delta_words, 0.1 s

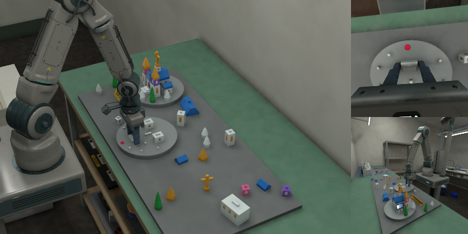R -150 1185 1436, 2 100 1, -45 0 90, 46. Base. Camera 2052, 0 61 79, 100 0 0

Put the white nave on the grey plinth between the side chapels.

R up 10 B500500500
